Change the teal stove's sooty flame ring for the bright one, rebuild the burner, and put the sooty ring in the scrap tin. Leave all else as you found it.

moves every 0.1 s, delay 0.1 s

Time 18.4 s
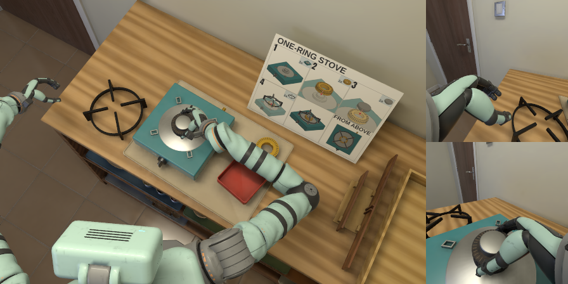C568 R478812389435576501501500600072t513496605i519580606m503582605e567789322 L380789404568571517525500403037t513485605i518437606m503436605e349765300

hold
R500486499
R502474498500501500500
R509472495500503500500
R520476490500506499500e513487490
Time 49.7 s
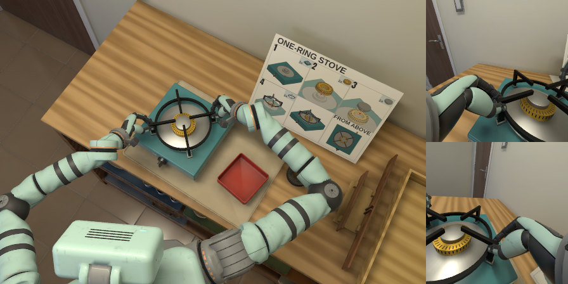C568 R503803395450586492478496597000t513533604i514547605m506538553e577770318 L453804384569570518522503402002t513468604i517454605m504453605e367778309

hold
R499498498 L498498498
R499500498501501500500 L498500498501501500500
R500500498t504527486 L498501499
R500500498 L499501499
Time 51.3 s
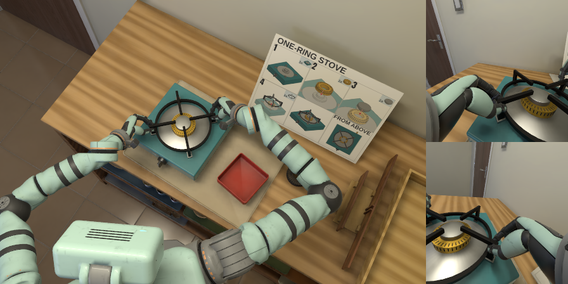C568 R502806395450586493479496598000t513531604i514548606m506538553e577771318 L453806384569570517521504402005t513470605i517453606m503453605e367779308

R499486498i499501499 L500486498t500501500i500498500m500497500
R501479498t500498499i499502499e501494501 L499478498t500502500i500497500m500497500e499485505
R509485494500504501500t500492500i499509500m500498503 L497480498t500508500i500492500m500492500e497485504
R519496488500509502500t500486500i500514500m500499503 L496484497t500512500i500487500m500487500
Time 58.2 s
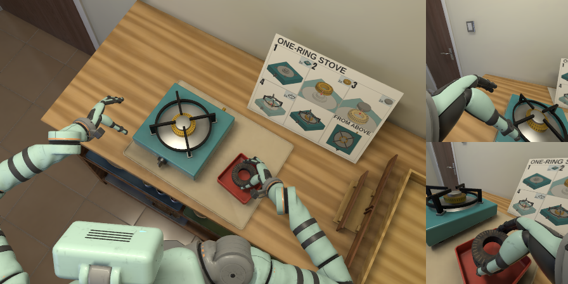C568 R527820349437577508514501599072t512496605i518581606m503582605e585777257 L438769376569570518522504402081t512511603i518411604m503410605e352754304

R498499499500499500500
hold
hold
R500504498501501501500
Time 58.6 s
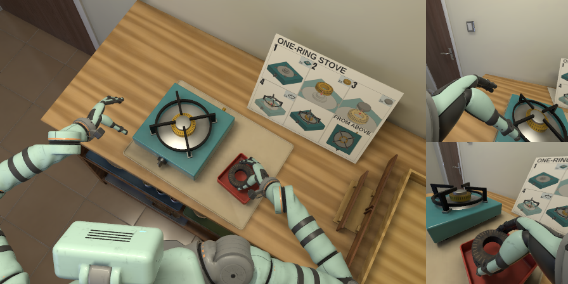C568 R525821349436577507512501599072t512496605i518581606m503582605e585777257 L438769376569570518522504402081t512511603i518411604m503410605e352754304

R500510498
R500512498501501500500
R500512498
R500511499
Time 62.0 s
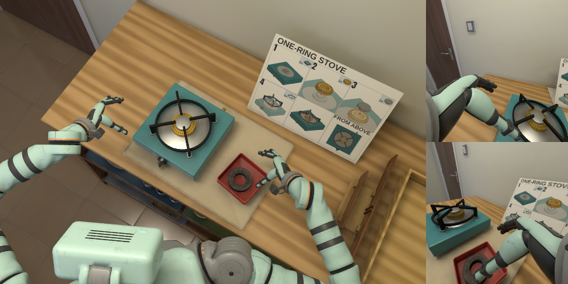C568 R538797347436576509514500599080t513489603i518590604m504590605e585768249 L438769376569570518522504402081t512511603i518411604m503410605e352755304

done
